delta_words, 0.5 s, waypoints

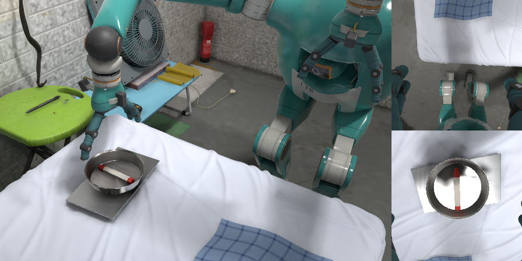R -166 566 741, 0 100 0, 48 0 87, 126, tips 0 -91 135, 12 89 136, -12 90 136. L 312 365 696, 0 100 0, -88 0 48, 126, tips 0 75 145, 12 -74 147, -12 -74 147. Camera 718, 4 59 81, 100 -6 0

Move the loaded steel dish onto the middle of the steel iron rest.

R up 4 tipaway 0t500500500i500501499m500500499 L right 0
